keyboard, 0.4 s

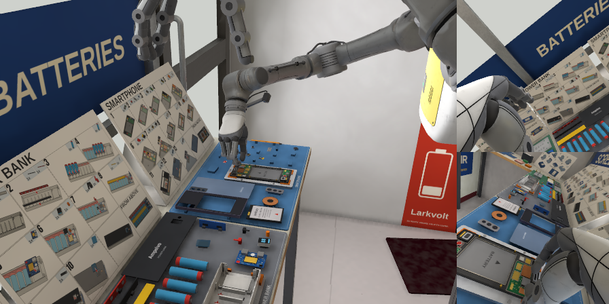R 30 571 1127, 15 98 -9, -38 -2 -92, 8, tips 17 34 122, 18 69 124, 7 47 77, -10 43 69. L -37 118 542, 0 100 0, 96 0 -27, 104, tips 9 10 133, 25 -112 135, 6 -113 135, -11 -113 131. Base. Camera 1464, 0 43 90, 100 1 0

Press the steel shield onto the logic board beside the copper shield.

R> a9 r4 w4 x1 middle 0 0 1 ring 0 0 1
